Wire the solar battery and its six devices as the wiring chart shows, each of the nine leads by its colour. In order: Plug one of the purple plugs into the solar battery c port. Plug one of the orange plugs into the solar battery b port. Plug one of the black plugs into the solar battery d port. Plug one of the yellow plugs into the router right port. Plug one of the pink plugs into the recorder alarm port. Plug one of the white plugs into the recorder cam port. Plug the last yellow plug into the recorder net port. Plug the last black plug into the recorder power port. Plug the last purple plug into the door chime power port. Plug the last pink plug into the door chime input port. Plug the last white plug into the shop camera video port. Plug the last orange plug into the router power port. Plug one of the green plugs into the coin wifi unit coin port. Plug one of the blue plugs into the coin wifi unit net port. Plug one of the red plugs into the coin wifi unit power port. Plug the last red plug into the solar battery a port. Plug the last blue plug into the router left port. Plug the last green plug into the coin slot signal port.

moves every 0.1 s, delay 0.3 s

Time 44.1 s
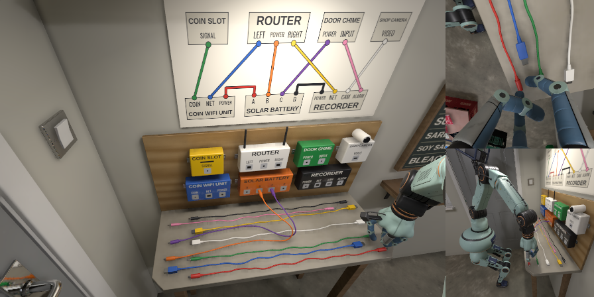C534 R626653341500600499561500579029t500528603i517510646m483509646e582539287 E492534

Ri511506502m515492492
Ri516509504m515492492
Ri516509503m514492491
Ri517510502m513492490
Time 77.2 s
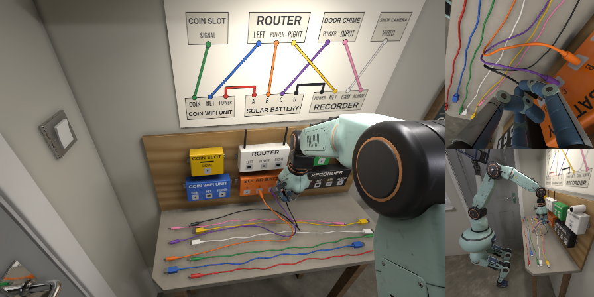C534 R553634369499600508487492599012t500528600i506504645m493503645e550531288 E492534

R503505504
R503506506501499500500
R503506506
R503505505
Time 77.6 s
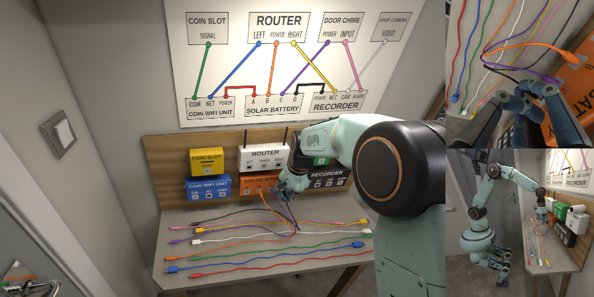C534 R554635370499600509487491599012t500528600i506504645m493503645e551532288 E492534

R502503504
R501502503
hold
hold
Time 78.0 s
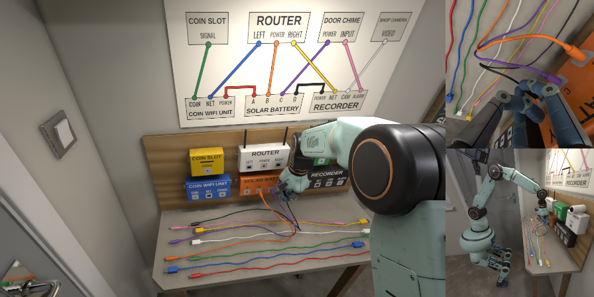C534 R555637372499600509486491599012t500527600i506504645m493503645e551534290 E492534

hold
R500500500
R501502502
R501502503
R500501504
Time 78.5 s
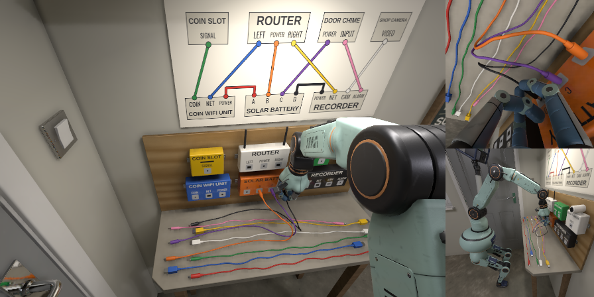C534 R555638373499600509486491599012t500528600i506504645m493503645e551534291 E492534

R500499503502500500500
R501496502505500500500
R501494502507500500500
R501493502509500501500t500500499i493497496m508497496
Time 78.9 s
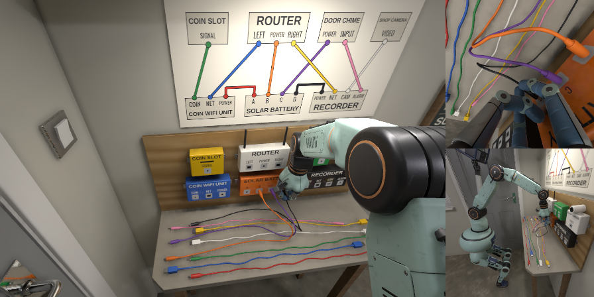C534 R556638374499600510486490599011t500527600i506503644m493503645e552535292 E492534

R501493502510500501500i488496493m512496493
R501493501511500501500i484496490m516496490
R501495501509500501500t500500501i482500489m518500489
R501497502t500500502i480502489m520502489
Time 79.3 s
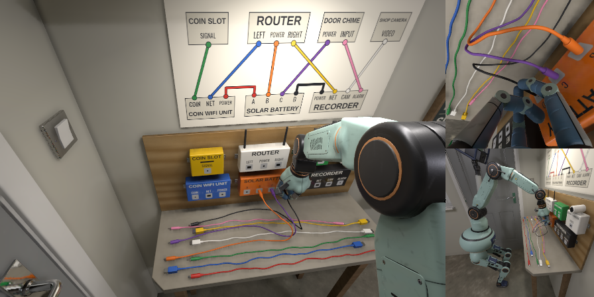C534 R556636375498598520486480597011t500528599i507500644m493500644e552532288 E492534

R500499503t500501502
R500500503501500500500
R499499502
hold
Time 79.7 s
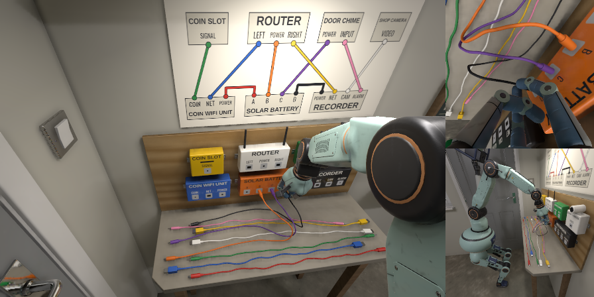C534 R556635375497596529486471595012t500528601i507498643m493498643e552529284 E492534

hold
R500500504
R500499505
R500499505
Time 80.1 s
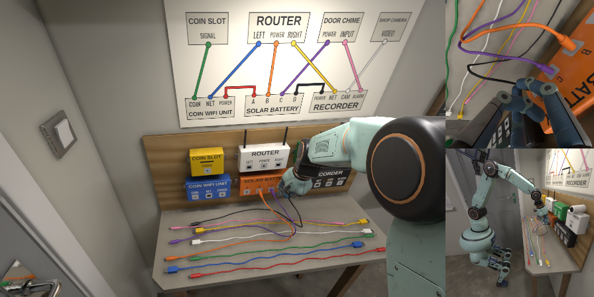C534 R556635375497596529486471595012t500529601i507498643m493498643e552529284 E492534

hold
hold
hold
R499499504
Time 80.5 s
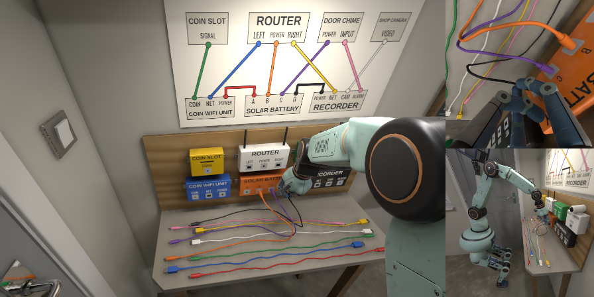C534 R556635376497596529486471595012t500529601i507498643m493498643e552529285 E492534

R499499506
R499499507
R499499508
R499499508
R499500508
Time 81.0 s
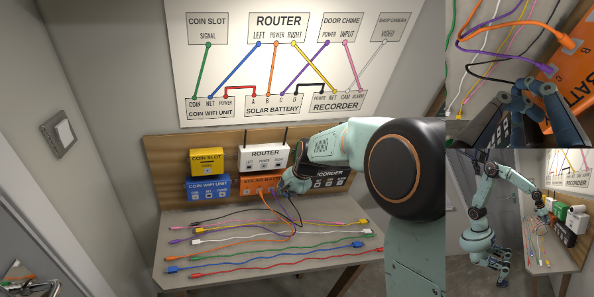C534 R556635376497596529486471595013t500529601i507496643m493497643e552529285 E492534

R499500509
R499499509
R499500508
R499499506
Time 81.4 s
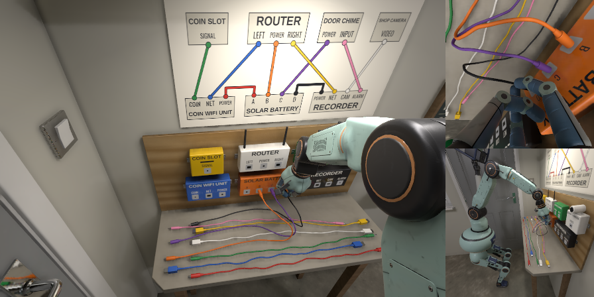C534 R556635378497596528486471595015t500529601i507494642m493494642e552530286 E492534

hold
hold
R500499500
R501499496
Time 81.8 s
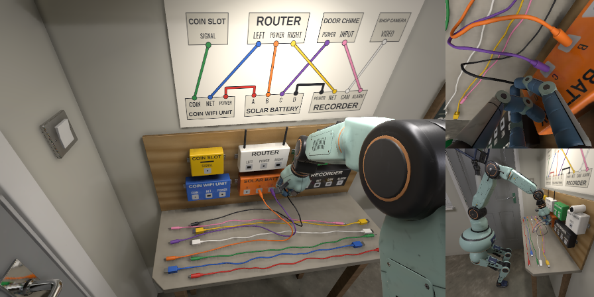C534 R556635379497596528486471595015t500529601i507494642m493494642e552531287 E492534

R501499493
R501499492
R501499494
hold
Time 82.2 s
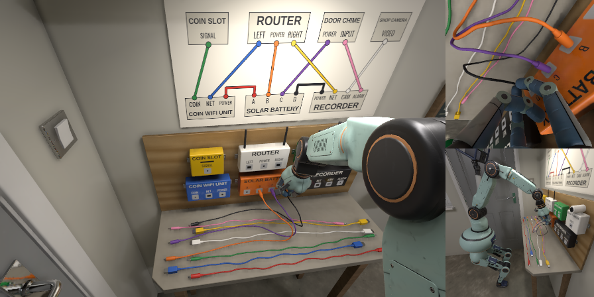C534 R556635377497596529486471595012t500529601i507498643m493498644e552530285 E492534

hold
hold
Rt500500501i507504500m493504500
hold
Rt500499498i507504499m493504499
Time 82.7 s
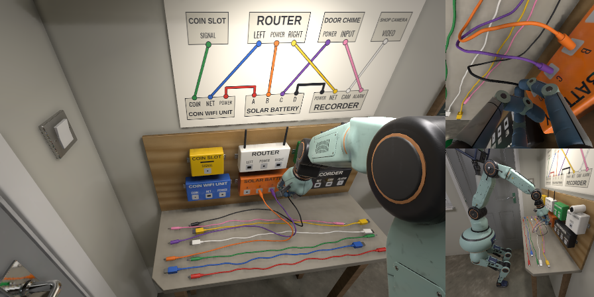C534 R556635375497595530486470594013t500529601i507503645m493503645e552528284 E492534

Ri508505500m492505500
Ri505504501m495503501
Ri503502502m497502502
Ri501501502m499501502
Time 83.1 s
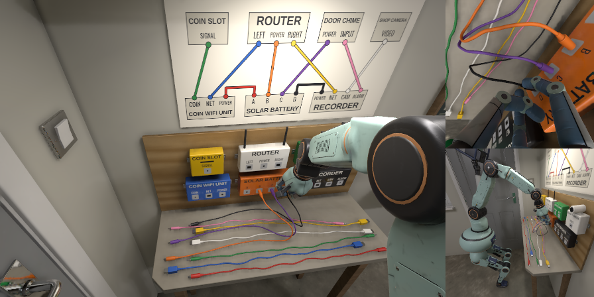C534 R556635375497595530486470594022t500528601i513507644m487507644e552528284 E492534

Rt500500501
hold
Rt500501502
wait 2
R500492497t500500501
R502485493500501500500
R509484490499505500500
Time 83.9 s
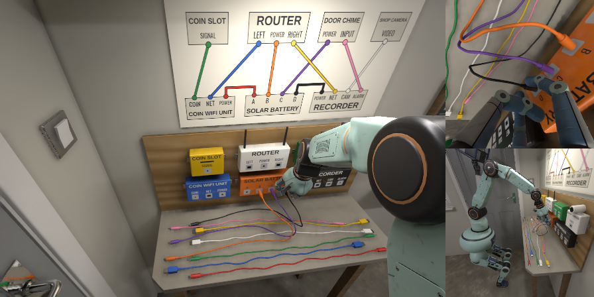C534 R556635375497595530486470595029t500529602i517510646m483510646e552528284 E492534

R517489491498510500500
R524497494497514501500
R528504497497517501500
R529506498497517501500
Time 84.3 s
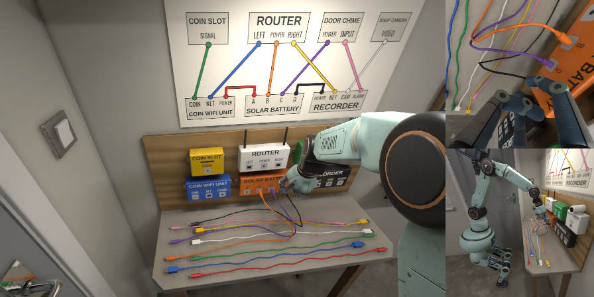C534 R559629372498596529491471595029t500528603i517510646m483510646e552526280 E492534

R529506498497518500500
R529507497497518500500
R528506497497517501500
R528506498497517501500
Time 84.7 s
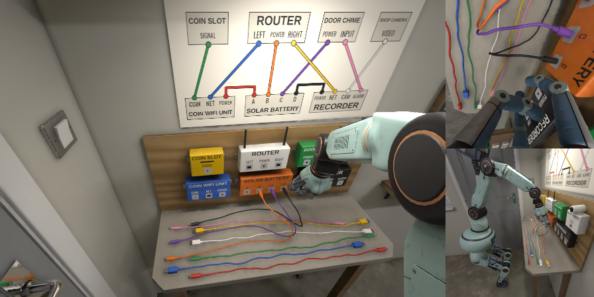C534 R571631370503597524516475596029t500529603i517510646m483510646e555526281 E492534

R528507498497517501500
R530507498498518501500
R530506498498518501500
R529506498497517501500
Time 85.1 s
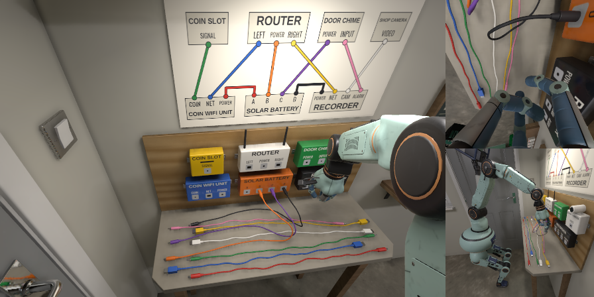C534 R584634369508598518541480589029t500528603i517510646m483510646e559529284 E492534

R529507498497518501500
R529506498498518502500
R529506498498517502500
R530507498498517502500
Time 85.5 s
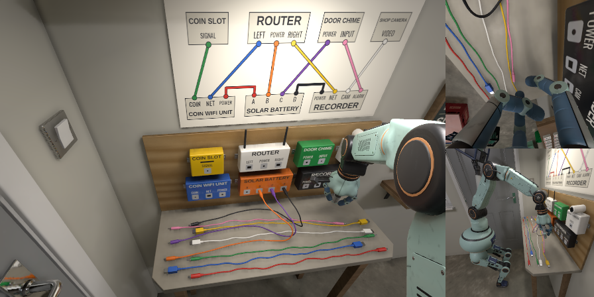C534 R597636368510599512564485575029t500529603i517510646m483510646e564533288 E492534

R530507499499517502500
R530506499499518502500
R530506498499518502500
R529506498499516502500
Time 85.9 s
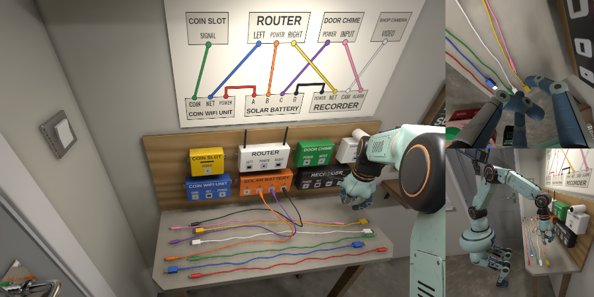C534 R610639367509599506582489556029t500528603i517510646m483510646e571538292 E492534

R527506498499515502500
R521505499499512502500
R514503500500509501500
R507501500
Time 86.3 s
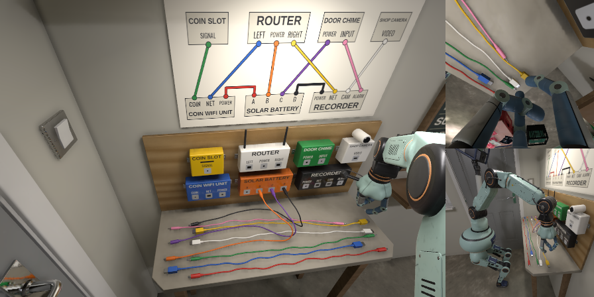C534 R623642366507600503594493534029t500529603i517510646m483510646e578545295 E492534

R502500500500501500500
hold
hold
R496509500
